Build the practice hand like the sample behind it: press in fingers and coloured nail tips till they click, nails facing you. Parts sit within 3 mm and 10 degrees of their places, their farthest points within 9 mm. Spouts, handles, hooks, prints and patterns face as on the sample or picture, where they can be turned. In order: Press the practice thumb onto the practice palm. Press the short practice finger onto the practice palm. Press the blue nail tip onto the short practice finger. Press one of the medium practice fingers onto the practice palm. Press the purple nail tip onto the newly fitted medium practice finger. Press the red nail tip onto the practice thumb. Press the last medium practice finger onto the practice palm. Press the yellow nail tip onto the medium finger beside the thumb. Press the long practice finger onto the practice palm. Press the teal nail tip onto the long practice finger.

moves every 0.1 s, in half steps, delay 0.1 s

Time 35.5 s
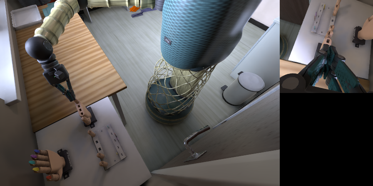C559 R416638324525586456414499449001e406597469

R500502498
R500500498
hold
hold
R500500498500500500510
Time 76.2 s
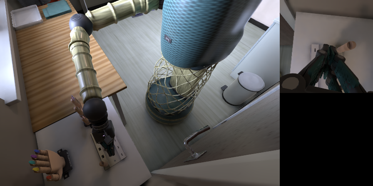C559 R462664270514585450404500472001e420604414

R448428557502488500500
R444426558500488500500e473468565
R445436562500488498500
R441434561500488498500e479484565
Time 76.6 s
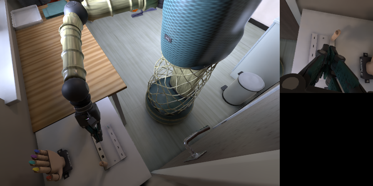C559 R450648282518586452407499464001e414597428

R441436563502488500500
R441440563502488500500e485486560
R440442565500488498500e486488563
R441452563500488498500e489488561
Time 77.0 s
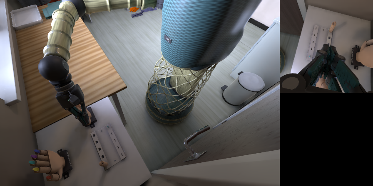C559 R437634296522586454410499456001e410592442

R446462558500490500500e491494551
R466492537500492500500
R486520515
R498522501
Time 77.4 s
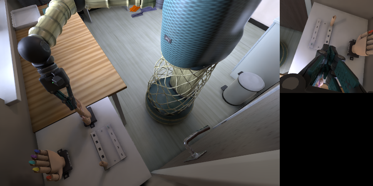C559 R427626308526586455413500450001e408592453

R500508500
hold
hold
R496504499
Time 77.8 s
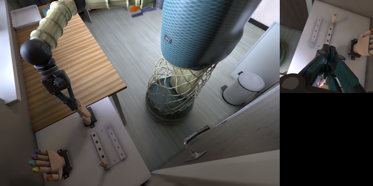C559 R426629309526586455414500449001e408593454

R495508497502500500500
R497510497
R498510500
R500514500
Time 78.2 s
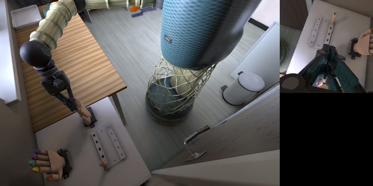C559 R425631308526586456414500449001e408593453

R500518500
R500520498e500514500
R500520498e500516500
hold
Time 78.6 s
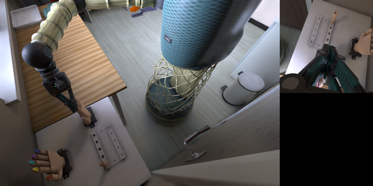C559 R425632308526586456414500449001e408594454

hold
R499512498
R498504500
R500500500
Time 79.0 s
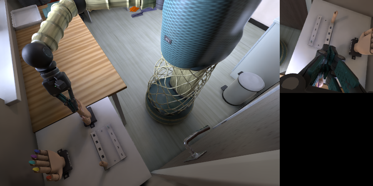C559 R425632308526586456414500449001e408594453

hold
R500498500
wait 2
R500498500500500500510
R500498500500500500507
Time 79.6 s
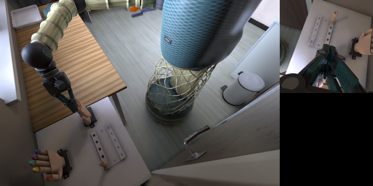C559 R425632308526586456414500449001e408594453

hold
hold
hold
hold
R500482498
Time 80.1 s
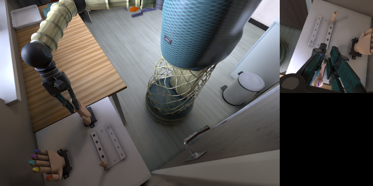C559 R425632308526586456414500449013e408594454

R503468495
R518482470500500500503e505494472
R533508442498500500506e508512442
R541530420e514514429
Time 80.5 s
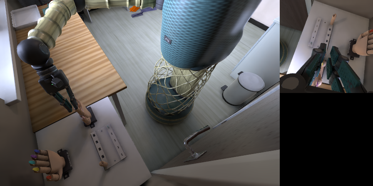C559 R425628307526586456414500449013e408592451

R545540412498500500503e518516420
R549542413e522524415
R547538411498500501503e525516418
R547546411498500501500e530520415
